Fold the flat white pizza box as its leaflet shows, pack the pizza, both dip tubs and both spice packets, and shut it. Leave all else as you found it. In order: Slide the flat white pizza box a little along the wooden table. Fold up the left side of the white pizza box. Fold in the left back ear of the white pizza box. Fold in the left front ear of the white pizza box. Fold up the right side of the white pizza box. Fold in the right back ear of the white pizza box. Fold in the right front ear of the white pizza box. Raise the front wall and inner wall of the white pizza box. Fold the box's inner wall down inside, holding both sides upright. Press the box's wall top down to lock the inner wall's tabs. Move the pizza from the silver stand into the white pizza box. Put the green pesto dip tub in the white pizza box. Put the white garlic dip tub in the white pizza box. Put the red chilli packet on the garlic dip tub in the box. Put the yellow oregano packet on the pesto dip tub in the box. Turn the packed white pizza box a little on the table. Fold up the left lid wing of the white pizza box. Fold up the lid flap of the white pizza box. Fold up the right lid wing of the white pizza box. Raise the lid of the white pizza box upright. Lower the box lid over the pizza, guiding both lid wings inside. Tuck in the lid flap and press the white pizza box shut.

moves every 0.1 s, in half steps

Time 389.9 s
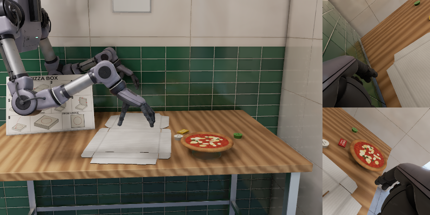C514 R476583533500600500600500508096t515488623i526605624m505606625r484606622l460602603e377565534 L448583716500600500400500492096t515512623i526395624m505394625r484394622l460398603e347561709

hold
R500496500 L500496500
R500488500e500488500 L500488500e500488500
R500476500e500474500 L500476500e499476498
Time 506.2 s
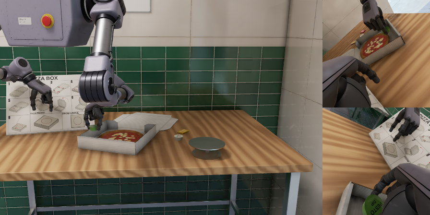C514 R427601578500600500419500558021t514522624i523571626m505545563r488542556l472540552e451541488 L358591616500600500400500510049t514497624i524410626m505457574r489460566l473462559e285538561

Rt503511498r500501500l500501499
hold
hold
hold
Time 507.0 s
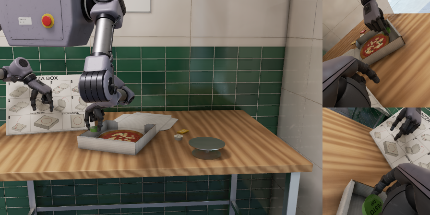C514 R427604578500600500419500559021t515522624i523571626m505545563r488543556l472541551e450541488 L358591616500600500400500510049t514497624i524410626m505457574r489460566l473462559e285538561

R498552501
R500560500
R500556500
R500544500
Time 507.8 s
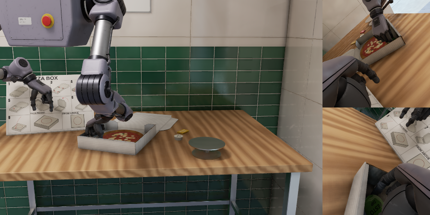C514 R427619578500600500419500558022t515521624i523571626m505545563r488543556l472541551e447544492 L358591616500600500400500510049t514497624i524410626m505457574r489460566l473462559e284538561

hold
Rt500499500i500501500
hold
Rt500497500i500503500
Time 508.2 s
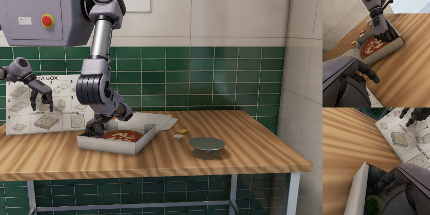C514 R427619578500600500419500559024t515520624i523573626m505545563r488543556l472541551e447544492 L358591616500600500400500510049t514497624i524410626m505457574r489460566l473462559e284538561

Rt500495500i500505500m500499503r500499503l500499502
Rt500496500m500499507r500498506l501498505
Rm500498507r500497507l501497505
Rm500500506r500498506l500498505
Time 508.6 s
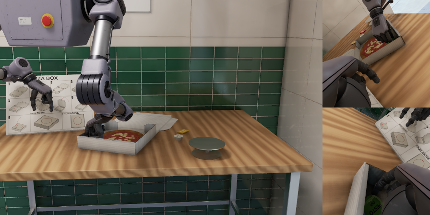C514 R427619578500600500419500559030t515515624i523578626m505543570r489540562l473538556e447544492 L358591616500600500400500510049t514497624i524410626m505457574r489460566l473462559e284538561

Rm500500505r500499504l500499504
Rl500500503
hold
Rr500500501
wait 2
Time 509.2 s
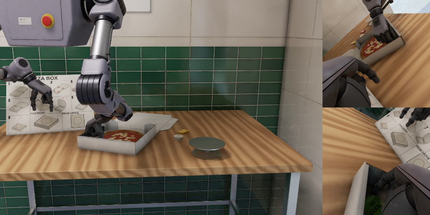C514 R427619578500600500419500559030t515515624i523578626m505543574r489540566l473537559e447544492 L358591616500600500400500510049t514497624i524410626m505457574r489460566l473462559e284538561

R502492499
R502478499
R502458499
R506442501t500499500i500501500
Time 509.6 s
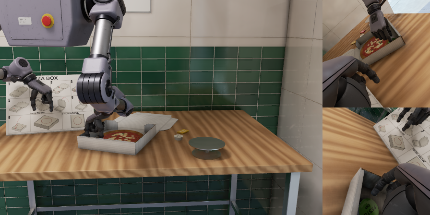C514 R427612578500600500419500559030t515515624i523578626m505543574r489540566l473537559e448543491 L358591616500600500400500510049t514497624i524410626m505457574r489460566l473462559e284538561

R519436503t500495500i501505500
R537444508
R562462515
R581482521
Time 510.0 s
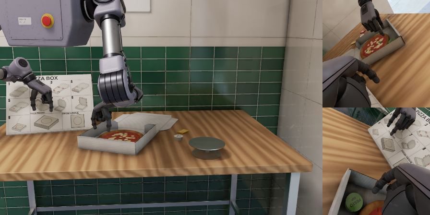C514 R438602580500600500419500558037t515511624i524582626m505543574r489540566l473537559e464542490 L358591616500600500400500510049t514497624i524410626m505457574r489460566l473462559e284538561

R593494528500498500500
R598502529
R600504528
R599504526
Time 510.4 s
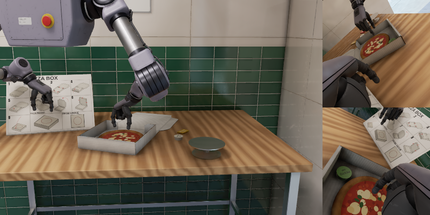C514 R459602586499600500418500558037t515511624i524582626m505543574r489540566l473537559e492537498 L358591616500600500400500510049t514497624i524410626m505457574r489460566l473462559e284538561

R602504527
R602502527
R599502526500498497500
R599504526
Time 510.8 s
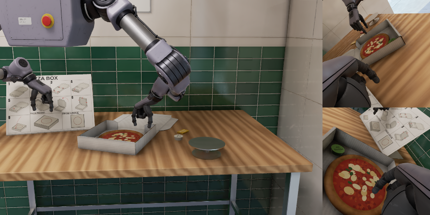C514 R481602592500600500418500557037t515511624i524583626m505543574r489540566l473537559e509529506 L358591616500600500400500510049t514497624i524410626m505457574r489460566l473462559e284538561

R599504526 L500500503
R599504526
R602502527502498499500
R599502526
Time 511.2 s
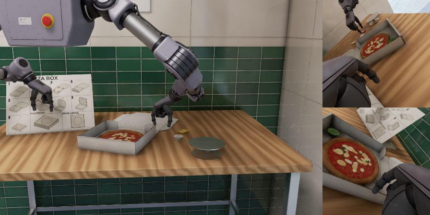C514 R501603597500600500418500557037t515511624i524583626m505543574r489540566l473537559e516526513 L358591616500600500400500510049t514497624i524410626m505457574r489460566l473462559e285538561

R590504525
R579504523 L500502500
R558502516
R536502509
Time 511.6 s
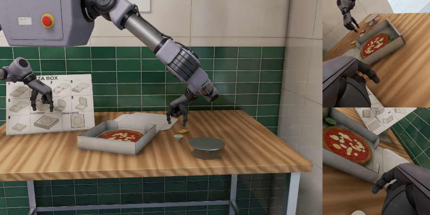C514 R519603602500600501417499556037t515511624i524583626m505543574r489540566l473537559e518528521 L358591616500600500400500510049t514497624i524410626m505457574r489460566l473462559e285538561

R518502505
hold
hold
hold
R499520498
